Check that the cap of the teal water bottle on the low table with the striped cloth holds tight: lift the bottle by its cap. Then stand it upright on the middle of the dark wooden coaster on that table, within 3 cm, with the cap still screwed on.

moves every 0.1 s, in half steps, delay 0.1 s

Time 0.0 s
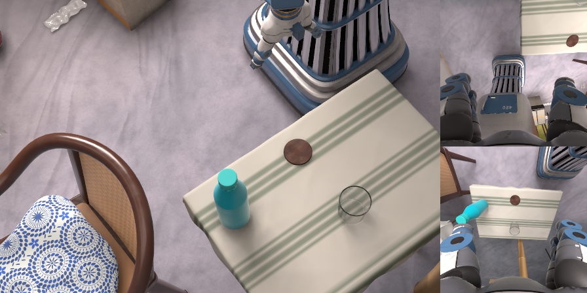C565 R510775436500600500582500557115t500428616i515570617m485570617e507689507 L600778488500600500417500444115t500572616i515429617m485429617e604688556

hold
R496506494498502499500t500505500i500494500m500494500
R489514485493508497500t500511500i500488500m500488500
R476526472488514498500t500511500i500489500m500489500
R467538462484518496500t500510499i500490499m500490499
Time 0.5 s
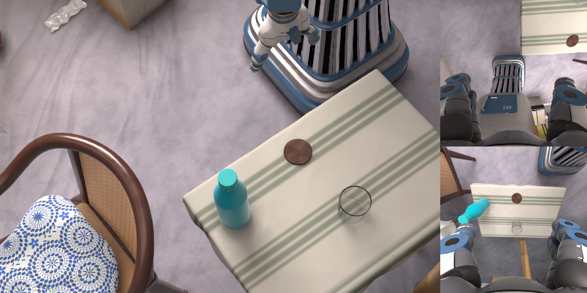C565 R508777434501600496585501553104t500436617i515562618m485562618e507690506 L600779488500600500417500444115t500572616i515429617m485429617e604688556

R462548454479522494500t500510499i500490499m500490499
R458554448474526495500t500511500i500489500m500489500
R455554444474526495500t500503500i500498500m500498500
R455554444475526493500t500512500i500490500m500490500
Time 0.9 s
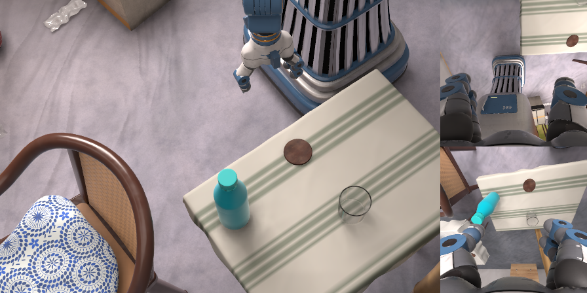C565 R499788423503598480593505537081t500447616i515551617m485551617e504695501 L600778488500600500417500444115t500572616i515429617m485429617e604688556

R455556443473528492500t500504500i500496500m500496500
R455556443472528494500t500507500i500494500m500494500
R455556443474526495500t500516497i500486498m500486498
R455556443474526495500t500499500i500501500m500501500
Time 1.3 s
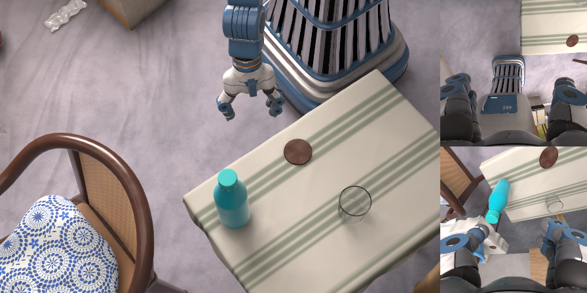C565 R490801410502592462599505516068t500454616i515545618m485545618e500705495 L600778488500600500417500444115t500572616i515429617m485429617e604688556

R458552448474526495500t500495500
R462546454477524493500
R469538463481518495500 L499498502
R479530471486514497500
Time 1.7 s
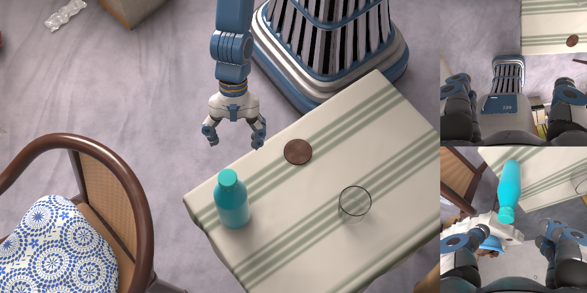C565 R481812399497585447600502497070t500453616i515546618m485546618e496717489 L600778488500600500417500444115t500572616i515429617m485429617e604688556

R484520479490510498500
R490510488494506500500
R496504494496504499500
hold
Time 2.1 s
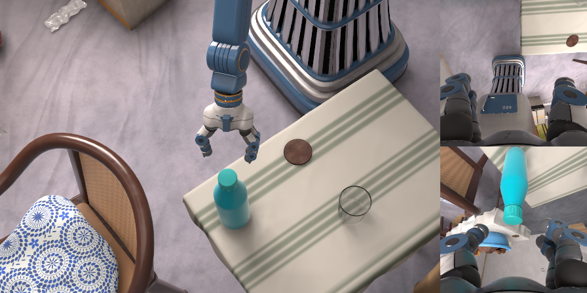C565 R477816395494581442600500491072t500452616i515547618m485547618e494724487 L600778488500600500417500444115t500572616i515429617m485429617e604688556

R500500500
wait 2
R499504497i500499500m500499500
R499512491t500501500
R499524485i500500499m500500499
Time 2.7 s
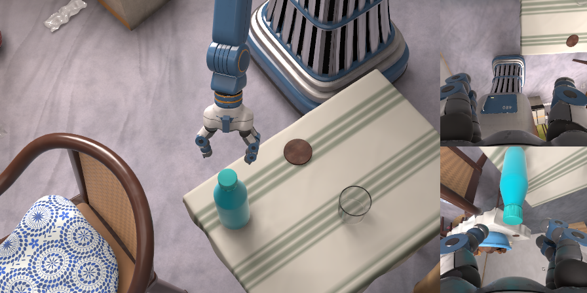C565 R477816395495581442600500490072t500452616i515547618m485547618e494725486 L600778488500600500417500444115t500572616i515429617m485429617e604688556

R498532478t500506500i500495500m500495500
R497534473t500503500i500497500m500497500
R497536473t500505500i500495500m500495500
R498534476t500505500i500495500m500495500
